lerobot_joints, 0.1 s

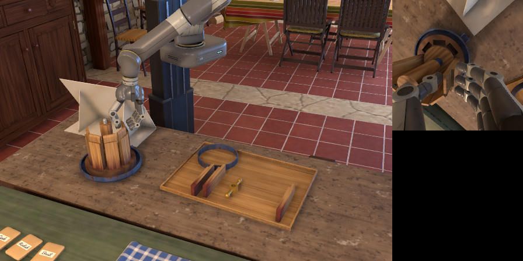R joints 21 61 -66 122 64 57 143, 165 -467 185, -4 -13 -99, 40 91 -14, 26, tips 0 -46 176, 30 4 174, 0 4 173, -30 4 174. Torso joints 932. Base. Camera 1410 -1296 957, -62 61 -49, 71 71 -2
{"j1.pos": 21.2, "j2.pos": 61.0, "j3.pos": -65.8, "j4.pos": 122.1, "j5.pos": 63.9, "j6.pos": 57.1, "j7.pos": 143.4, "grip.pos": 17, "thumb_x.pos": 0.0, "thumb_y.pos": -45.6, "thumb_z.pos": 175.7, "index_x.pos": 30.3, "index_y.pos": 4.3, "index_z.pos": 174.1, "middle_x.pos": 0.0, "middle_y.pos": 3.7, "middle_z.pos": 173.5, "ring_x.pos": -30.3, "ring_y.pos": 3.8, "ring_z.pos": 173.9, "t1.pos": 931.8, "forward.pos": 0.0, "left.pos": 0.0, "turn_left.pos": 0.0}

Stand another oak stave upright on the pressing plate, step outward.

{"j1.pos": 17.9, "j2.pos": 57.1, "j3.pos": -69.8, "j4.pos": 122.6, "j5.pos": 57.6, "j6.pos": 59.0, "j7.pos": 144.0, "grip.pos": 18, "thumb_x.pos": 0.0, "thumb_y.pos": -46.4, "thumb_z.pos": 175.7, "index_x.pos": 30.3, "index_y.pos": 4.9, "index_z.pos": 174.8, "middle_x.pos": 0.0, "middle_y.pos": 4.0, "middle_z.pos": 173.5, "ring_x.pos": -30.3, "ring_y.pos": 3.4, "ring_z.pos": 173.7, "t1.pos": 931.8, "forward.pos": 0.0, "left.pos": 0.0, "turn_left.pos": 0.0}
